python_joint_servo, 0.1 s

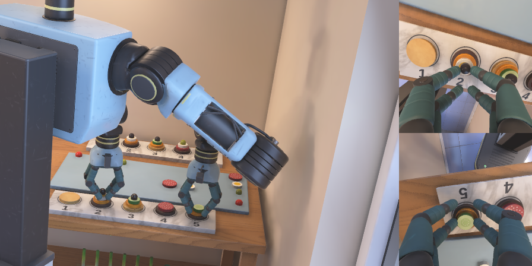R joints 19 59 -48 120 55 -89 -60, 339 -254 46, -7 -2 -100, -32 95 0, 23, tips 19 -20 131, 19 20 130, -19 21 131, -19 -21 131. L joints 63 11 -105 116 -124 85 60, 231 -30 58, 1 0 -100, 64 -77 0, 14, tips 19 15 131, 19 -15 130, -19 -11 130, -19 12 130. Torso joints 826. Base. Camera -997 -836 804, 85 39 -35, 45 -88 13
right.servo_j([0.335, 1.037, -0.832, 2.091, 0.957, -1.547, -1.040])
right.gripper.move(0.023)
right.move_thumb(0.019, -0.020, 0.131)
right.move_index(0.019, 0.020, 0.130)
right.move_middle(-0.019, 0.021, 0.131)
right.move_ring(-0.019, -0.021, 0.131)
left.servo_j([1.092, 0.194, -1.837, 2.028, -2.157, 1.488, 1.044])
left.gripper.move(0.014)
left.move_thumb(0.019, 0.015, 0.131)
left.move_index(0.019, -0.015, 0.130)
left.move_middle(-0.019, -0.011, 0.130)
left.move_ring(-0.019, 0.012, 0.130)
torso.move(0.826)
base.move(0.000, 0.000, 0.000)

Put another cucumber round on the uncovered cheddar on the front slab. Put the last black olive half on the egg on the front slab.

right.servo_j([0.335, 1.036, -0.833, 2.088, 0.956, -1.546, -1.041])
right.move_thumb(0.019, -0.020, 0.130)
right.move_middle(-0.019, 0.017, 0.130)
right.move_ring(-0.019, -0.017, 0.130)
left.servo_j([1.086, 0.194, -1.842, 2.022, -2.165, 1.479, 1.044])
left.gripper.move(0.010)
left.move_thumb(0.019, 0.013, 0.130)
left.move_index(0.019, -0.013, 0.130)
left.move_middle(-0.019, -0.012, 0.130)
